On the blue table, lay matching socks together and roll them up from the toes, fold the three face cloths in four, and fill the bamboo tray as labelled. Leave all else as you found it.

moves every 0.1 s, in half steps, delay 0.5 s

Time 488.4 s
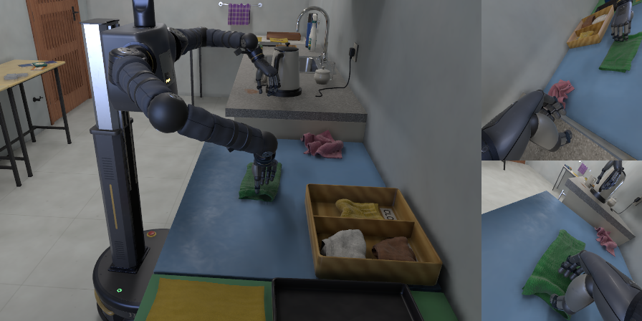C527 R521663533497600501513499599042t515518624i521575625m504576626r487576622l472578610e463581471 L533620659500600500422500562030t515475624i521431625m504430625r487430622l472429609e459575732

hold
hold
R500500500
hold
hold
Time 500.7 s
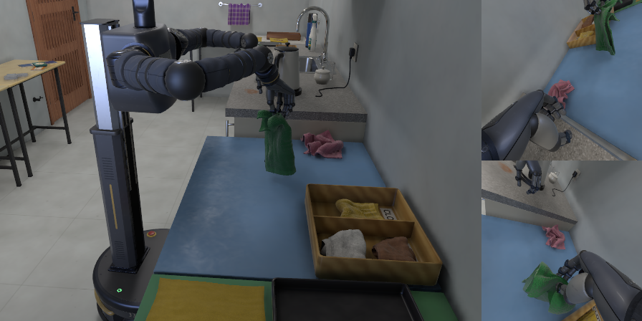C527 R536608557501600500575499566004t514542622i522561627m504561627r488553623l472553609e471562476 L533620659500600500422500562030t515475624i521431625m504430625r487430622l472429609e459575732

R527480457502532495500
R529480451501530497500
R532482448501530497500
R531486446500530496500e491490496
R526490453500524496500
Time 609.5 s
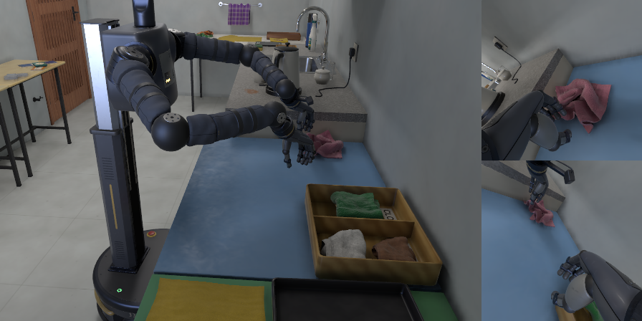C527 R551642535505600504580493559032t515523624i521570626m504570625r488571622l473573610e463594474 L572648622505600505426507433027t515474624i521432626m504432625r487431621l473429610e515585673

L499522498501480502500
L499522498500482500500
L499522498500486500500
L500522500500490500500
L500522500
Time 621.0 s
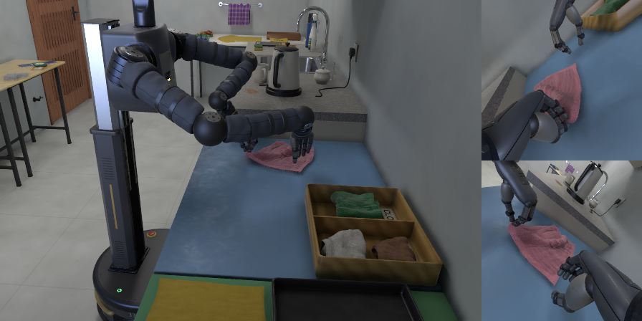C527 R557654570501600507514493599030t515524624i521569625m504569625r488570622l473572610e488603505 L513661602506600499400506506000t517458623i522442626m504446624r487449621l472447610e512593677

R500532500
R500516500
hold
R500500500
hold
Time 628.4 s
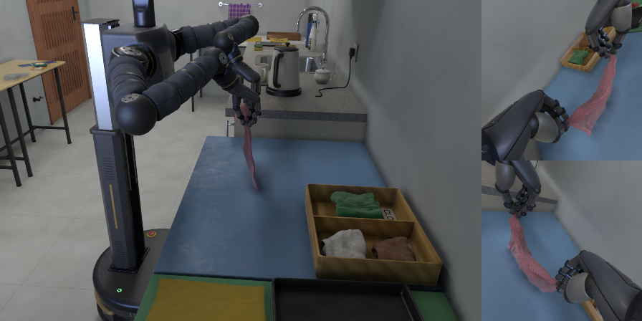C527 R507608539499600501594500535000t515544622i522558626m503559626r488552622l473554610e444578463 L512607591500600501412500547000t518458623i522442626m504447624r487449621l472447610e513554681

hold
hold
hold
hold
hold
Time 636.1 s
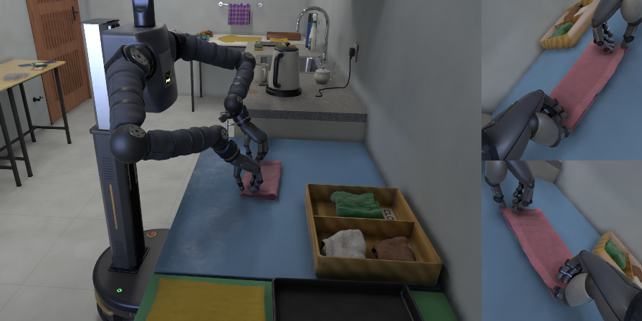C527 R511666534500600500596500528017t515531624i521562625m504563625r488562621l473564609e439599466 L520666591500600500414500551017t514470624i521438625m504437625r487438621l472436610e511594681

hold
hold
R497480499 L498482501
R496460497500498500500t500497500i500502500m500502500r500502500l499502500 L496464502t500501500i500499500m500499500r500499500l500499500
R496458497499492498500 L496450506502502499500e506466512
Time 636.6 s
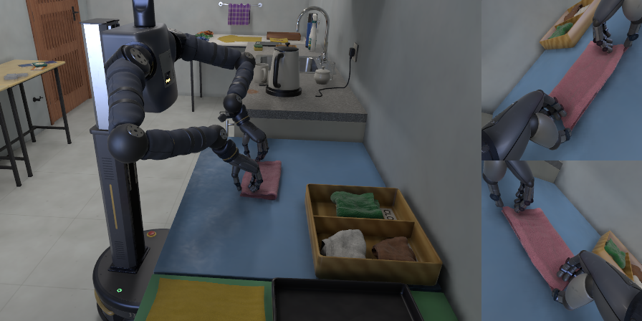C527 R511666534500600500596500528023t515528624i521566625m504566625r488567621l473569609e438599466 L519665591500600500414500551023t515472624i521434625m504433625r487433621l472431610e511594681

R497468499499486498500t500498500 L499444512500504500500i500499500e504458516
R502478499502478499500 L503446519500504500500
R506486499502472499500 L505452527500506500500
R509488500502470499500 L507458537500508500500
R511490499502470499500 L510460542500508500500
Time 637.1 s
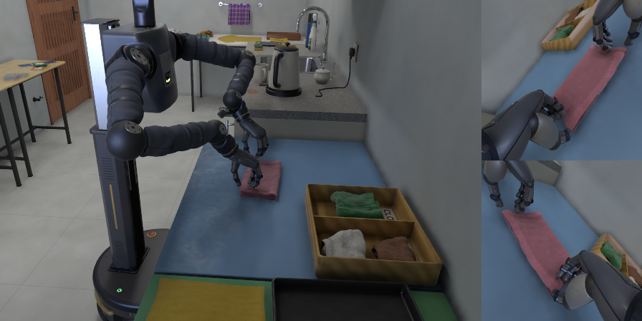C527 R510659534500600500595500532027t515526624i521568625m504568625r488568621l472571609e437595464 L518657592500600500415500552025t515473624i521433625m504433625r487432621l472431610e511590682

R513492498502470499500 L511462548500506500500
R514494497501470497500 L512464550500506500500
R515496499501470497500 L511466553500506500500e464462557
R513498500499470498500t500498500i500502500m500502500r500502500l500502500 L512466554500506500500t500502500i500498500m500498500r500498500l500498500
R513498500499470498500 L512466554500506500500
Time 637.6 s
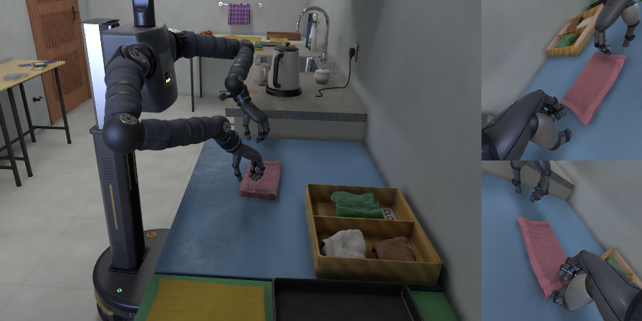C527 R512655534501600501585498553028t515525624i521568625m504568625r488569621l472571609e437590463 L520646600500600500418500557026t515473624i521433625m504432625r487432621l472431610e508580693

R513500498502470499500 L512464554500506500500t500502500
R513500498502470499500 L513464556
R511500499500470500500 L513464556
R512500501500470500500 L514466558
R513500500500470500500e527504509 L514466562
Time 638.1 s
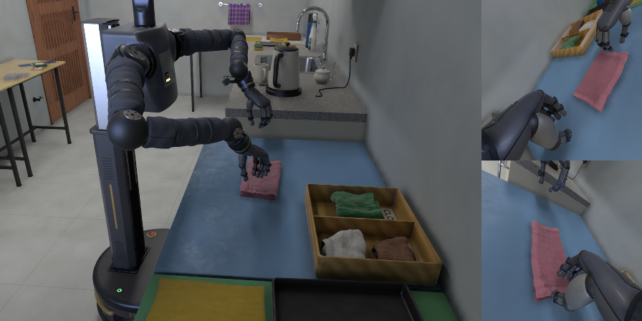C527 R516654534502600502564497577031t515524624i521570625m504570625r488570621l472572609e441589464 L524635616501600500421501562029t515475624i521431625m504431625r487430621l472429610e497571709

R513500500500470500500e530502510 L516466566
R513500500500470500500 L517466568
R513500500500468500500 L516468571
R513502500500470500500 L515470569
R512502501500476500500 L513474556
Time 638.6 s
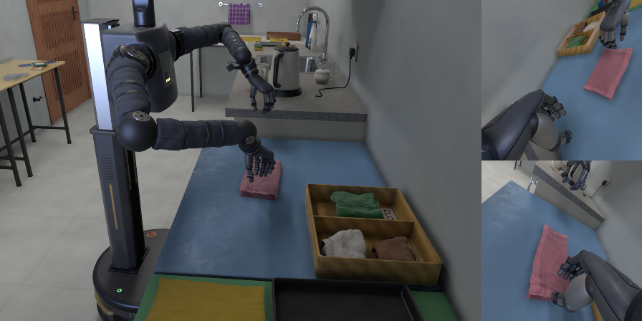C527 R520654533501600504540496592031t515524624i521570625m504570625r488571621l472573609e446591466 L527626632501600500422501562030t515475624i521431625m504430625r487430621l472429610e482567722

R507500501500484500500 L510482542
R504500500499492498500 L505492522
hold
R499500498500500500500 L500500500
hold
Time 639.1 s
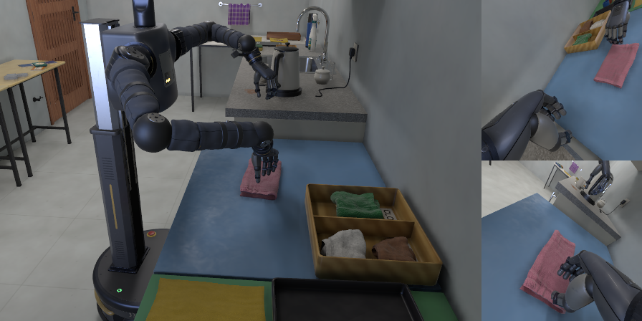C527 R523654534501600504517496599031t515524624i521570625m504570625r488571621l472573609e454593469 L531618649501600499422501562030t515476624i521431625m504430625r487430621l472429610e466568730

R500502500
R499506503
R497512504
R496520506498502501500
R496528506
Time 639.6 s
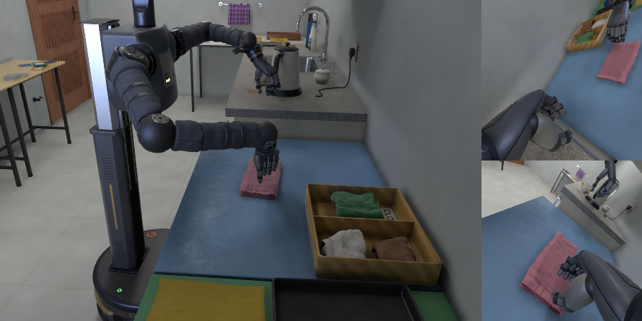C527 R523654533501600504513496599031t515524624i521570625m504570625r488571621l472573609e455593470 L532617651501600500422501562030t515476624i521431625m504430625r487430621l472429610e464568731

R496530506500502500500
R498530505500502500500
R497528504
R498528501
R500524500
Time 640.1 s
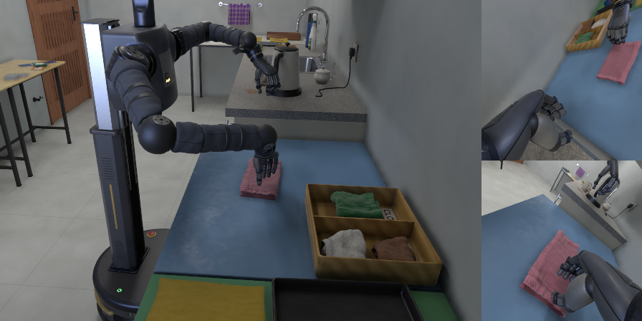C527 R523660535500600503514497599031t515524624i521570625m504570625r488571621l472573609e455595471 L532617651500600500422500562030t515476624i521431625m504430625r487430621l472429610e464568731

R498516501
R498508501
hold
hold
hold
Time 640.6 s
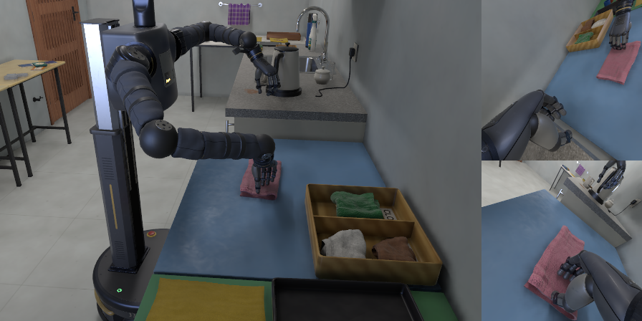C527 R522666535500600503515497599031t515524624i521570625m504570625r488571621l472573609e456599472 L532617651500600500422500562030t515476624i521431625m504430625r487430621l472429610e464568731

R500504500
Rm501500500
R500504500t500499500
R500504500i500501500
R500506500
Rm500501500
R500506500
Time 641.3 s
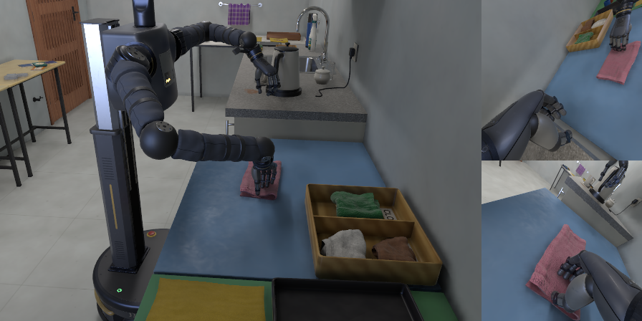C527 R522668535501600503515497599031t515524624i521570625m504570625r488571621l472573609e456599472 L531617651501600500422501562030t515476624i521431625m504430625r487430621l472429610e464568731

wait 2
Rt500504500i500498500m500499500r500495500l500494500
R500508500501500502500t501515497i500492498m500496499
Rt502525492i499487496m500494498r500495500
R499506498t503526491i499486496m500492498r500497500l500497500
R499504498i500490498m500494499r500497500
R499504498t501511497i500490498r500497500l500497500
R499506498t501509497i500489497m500495499r500497500l500497500
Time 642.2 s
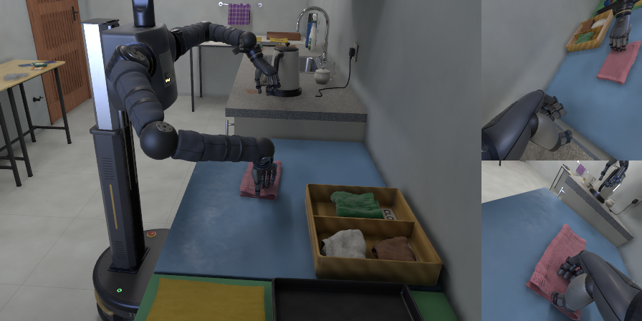C527 R522668536500600503515497599027t515527624i521568625m504569625r488567622l472568609e456599473 L531617652501600500422501562030t515476624i521431625m504430625r487430621l472429610e464568731

Rt501511496i499488496m500494499r500496500l500496500
Rt501510496r500496500
R499508498t501508498i500489497l500498500
R499508498500500500500t501511496i500487496m500494498l500498500
Rt501512495i500486496r500498500
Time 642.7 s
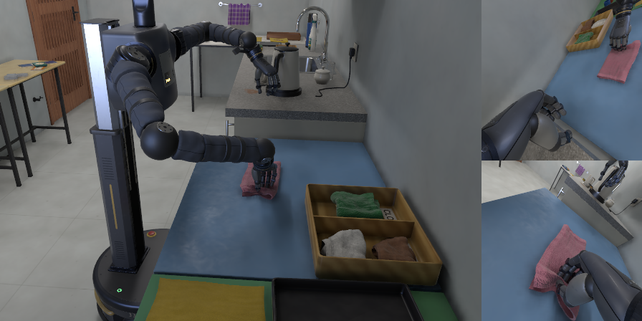C527 R522668536500600504515496599003t517545619i521562624m504563624r488562622l472563609e456600473 L531617652501600500422501562030t515476624i521431625m504430625r487430621l472429610e464568731

R499508498500500500500t501513494i499485495m500493498r500498500l500498500
R499508498503500501500r500498500
Rm500493498r500498500
Rt501514494r500498500l500499500
Ri500485495m500493498l500499500
Ri500484495r500498500
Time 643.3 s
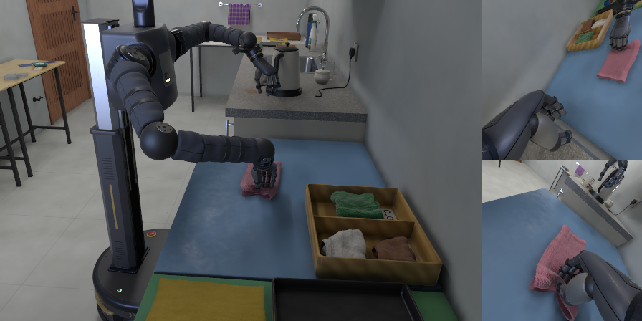C527 R522668536501600504515496599002t517545620i521561625m504561624r488558622l472560609e456600473 L531617652501600500422501562030t515476624i521431625m504430625r487430621l472429610e464568731

Rl500499500
R498508496t501515493m501493497l500499500
Rt501516493i499484494r500498499l500498500
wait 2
Ri498483494m500493497r500499500
hold
Rt501516493
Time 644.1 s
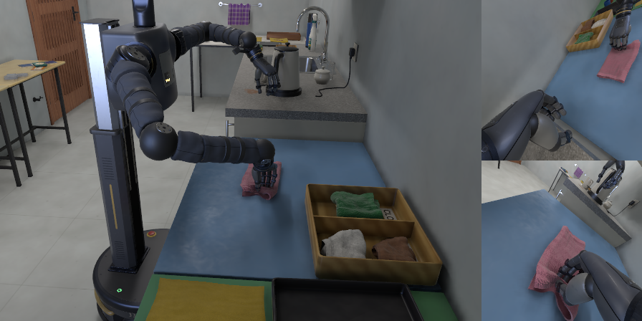C527 R522668536501600506515494599000t517545620i522561626m505559625r487555622l472557609e455600473 L531617652501600500422501562030t515476624i521431625m504430625r487430621l472429610e464568731

hold
R500500500m500492497r500499500l500499500
R500498500498500501500t501517492
R499494503496500500500i499482493
R498484505496500500500r500499500
R501476506496500500500
R502472508494500501500
R502476508494500501500
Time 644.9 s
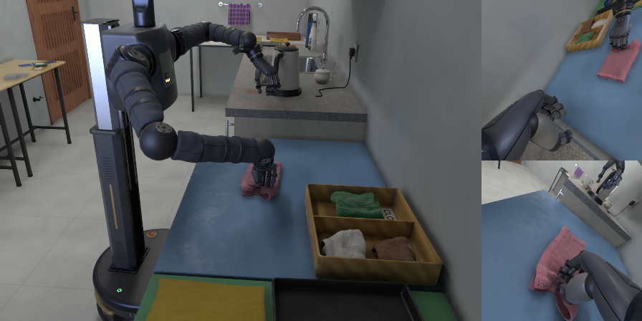C527 R522667536500600505515495599000t517545621i521561626m504558625r487554622l472555609e455600472 L532617651500600500422500562030t515476624i521431625m504430625r487430621l472429610e464568731

R501482506
R499490503
hold
R500498500
hold
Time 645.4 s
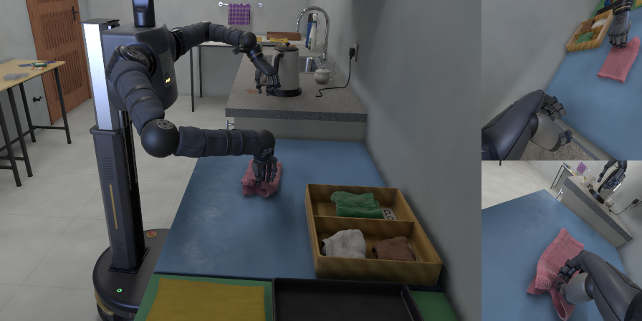C527 R522662537500600500515500599000t516545621i520561626m504558625r487553622l472555609e457597472 L532617651500600500422500562030t515476624i521431625m504430625r487430621l472429610e464568731

hold
R501492506494500501500
R503484514489500501500
R506474524485500501500
R507470530479500504500
R507468535478500505500
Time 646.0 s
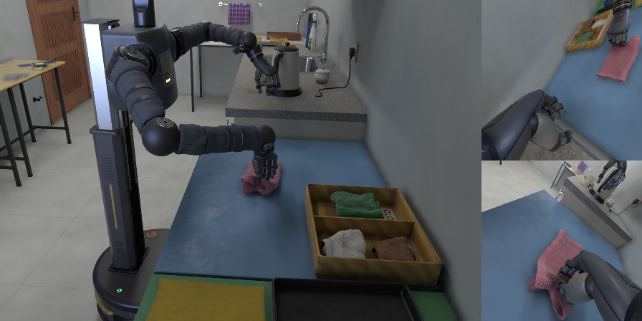C527 R522660538500600500515500599000t516545621i520561626m504558625r487553622l472555609e457597472 L532617651500600500422500562030t515476624i521431625m504430625r487430621l472429610e464568731

R507472535477500503500t502518492
R507474535475500504500
R506474538471500506500l500499500e558474538
R507476539469500505500i500482493m500492497r500499500
R507478539469500505500
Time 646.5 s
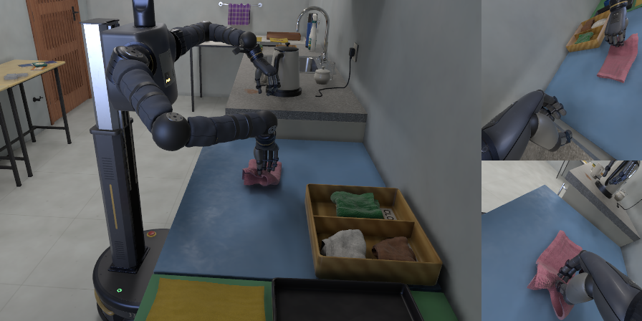C527 R524654544498599484515516598000t516544621i520560626m504558625r487553622l472555609e465593476 L532617651500600500422500562030t515476624i521431625m504430625r487430621l472429610e464568731

R507484539469500505500
R508490541471500504500t502519491i499482493
R507498544469500505500
R508502547469500505500i499482493l500499500
R509504549469500505500
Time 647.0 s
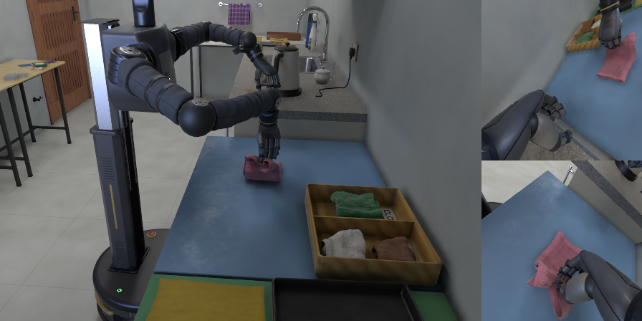C527 R525647553494591458514542590000t517544621i521560626m503557625r487552622l472554609e481587488 L532617651501600500422500562030t515476624i521431625m504430625r487430621l472429610e464568731

R508504550471500504500
R508504546472498503500m501493497
R508508541475498504500
R506520538479500504500i500482493r500499500
R505530536483500502500
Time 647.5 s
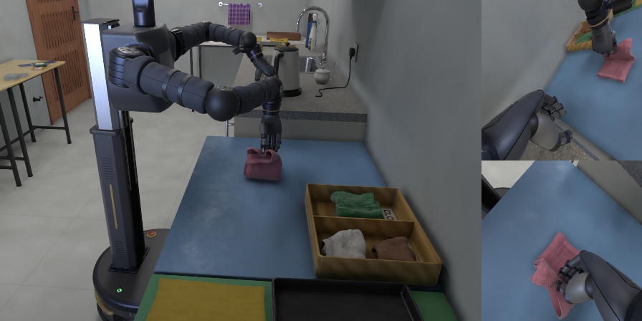C527 R527646564490574434511567574000t516544622i520560626m503557625r487552622l472553609e496584509 L532617651500600500422500562030t515476624i521431625m504430625r487430621l472429610e464568731

R505538531485500501500
R505540527485500501500m501493497
R504542521483500502500e495538561
R502542517481500503500e487548558
R501536511486498503500e488538547
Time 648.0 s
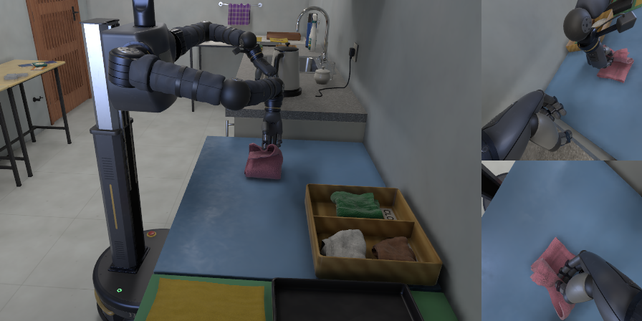C527 R529649575488557419508582557000t517544622i521559626m504556625r487551622l472553609e501586531 L532617652500600500422500562030t515476624i521431625m504430625r487430621l472429610e464568731

R501526506489498501500e490524532
R499514503
hold
hold
hold
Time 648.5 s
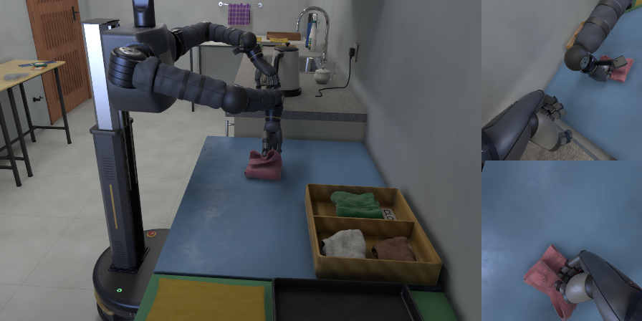C527 R530660580486544411506590544000t517544622i521559626m504556625r487551622l472553609e500595547 L532617652501600500422501562030t515476624i521431625m504430625r487430621l472429610e464568731

hold
hold
Rt501517492i499484494m500494497r500501500l500501500
Rt499507498i499490497m500498499r500504500l500504500
Rt498495502i499497499m500502500r500508500l500507500
Rt498491502i500500499m500503500r500508500l500507500
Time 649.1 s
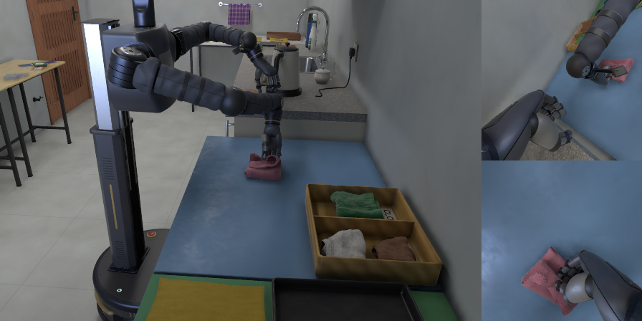C527 R530661580487542410506591541000t517544622i521559626m504556625r487551622l472554609e499597549 L532617652500600500422500562030t515476624i521431625m504430625r487430621l472429610e464568731

Rt498490502m500503500l500505500
Rt499492501
Rt500494500i500504500m500504500r500504500l500504500
R500498500t500497500r500503500
Rt501497500i500504500m500504500r500504500l500505500
R501496502l500503500
Rt500499500
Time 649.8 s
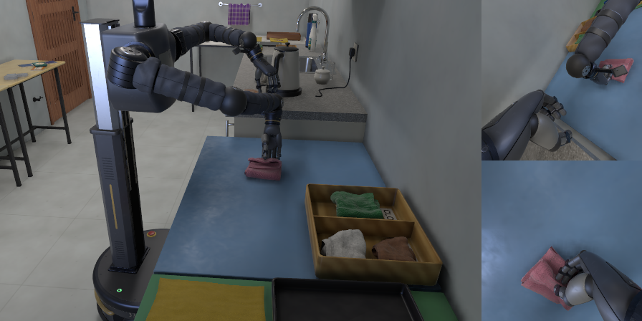C527 R530661580487542410506591541012t514533624i521559625m504560625r487560622l472562609e499597549 L532617652500600500422500562030t515476624i521431625m504430625r487430621l472429610e464568731

hold
hold
R500500504503500501500
R501500511504500500500
R502498517506500499500
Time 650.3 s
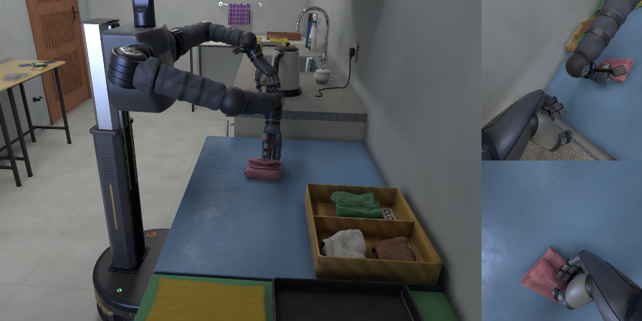C527 R530661580487542410506591541019t515530624i521564625m504564625r487564622l473567609e499597549 L532617652500600500422501562030t515476624i521431625m504430625r487430621l472429610e464568731

R501498520506500499500
R502498521506500499500
R503498523508500498500
R503498523511500499500
R502496521513500498500
R504496521513500498500
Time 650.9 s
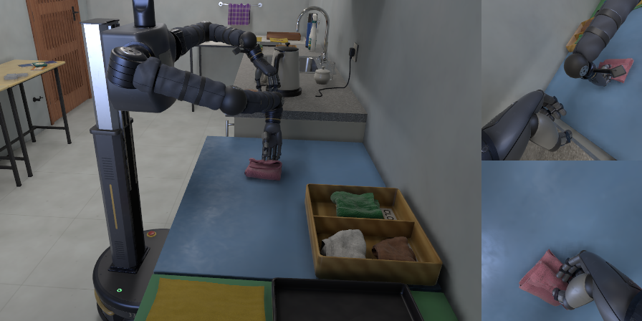C527 R531661584487546412507589545019t515530624i521564625m504564625r487565622l473567609e499597550 L532617652500600500422500562030t515476624i521431625m504430625r487430621l472429610e464568731

R504496521513500498500
R502496517511500499500
R502498513506500499500
R501498506
hold
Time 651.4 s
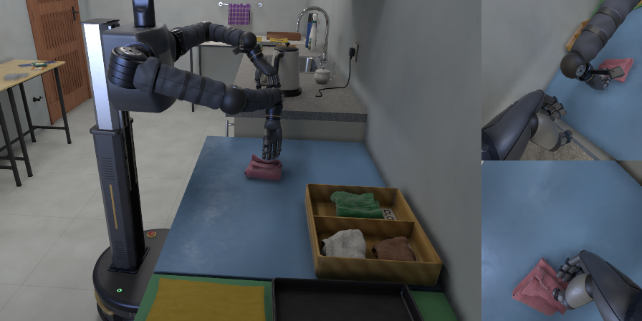C527 R532660591488555418508583555019t515530624i521564625m504564625r487565622l473567609e499596551 L532617651500600500422500562030t515476624i521431625m504430625r487430621l472429610e464568731

hold
hold
hold
hold
hold
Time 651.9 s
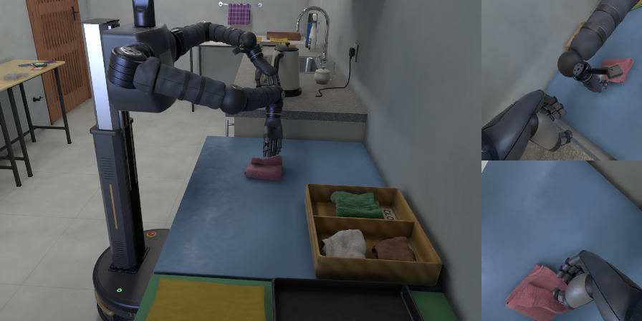C527 R532660593488558420508581558019t515530624i521564625m504564625r487565622l473567609e499596552 L532617652500600500422501562030t515476624i521431625m504430625r487430621l472429610e464568731

R499486498506500499500t500496500i500504500m500504500r500504500l500504500
R499472498514500497500
R500460496522502495500
R498456492527502495500t500496500i500504500m500504500r500504500l500503500
R498464487529500496500t500496500i500504500r500504500l500503500
R497476486529500496500m500503500l500503500e497498432
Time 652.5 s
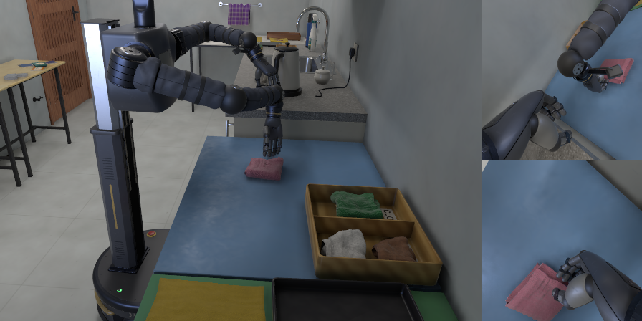C527 R532658593488561422509579561023t515528624i521566625m504566625r487566622l473569609e499596550 L532617652500600500422501562030t515476624i521431625m504430625r487430621l472429610e464568731

R495484482529500496500
R495488478529500496500
R493490470528500497500
R493492463528500497500
R493494461529500496500
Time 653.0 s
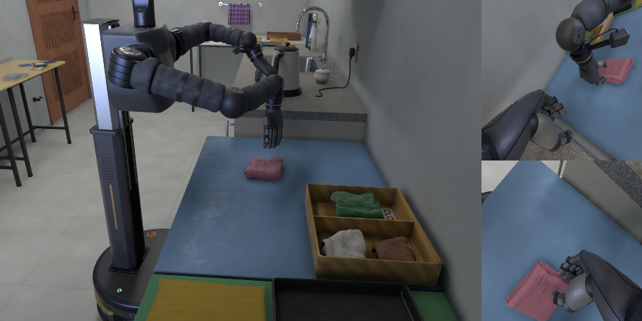C527 R532650592491578438512563577033t515523624i521571625m504571625r487572622l473573609e500594533 L532617651500600500422501562030t515476624i521431625m504430625r487430621l472429610e464568731

R492496459529500496500
R492494459529502496500
R492496457529502496500
R492498457527500495500
R492502457527500495500
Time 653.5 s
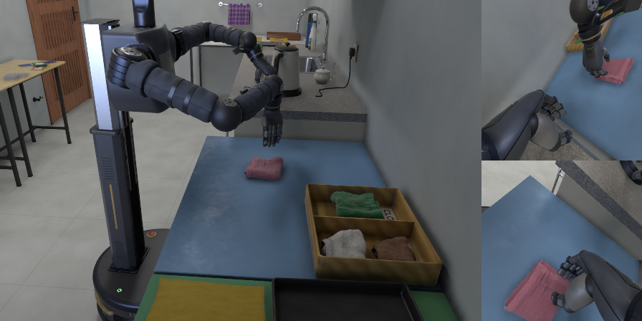C527 R530648583495593465514536592034t515522624i521571625m504571625r487572622l473574609e493599512 L532617651500600500422501562030t515476624i521431625m504430625r487430621l472429610e464568731

R491512455528500497500
R488522450528502497500
R490532449527502495500
R491538451525502496500
R493542463525500496500
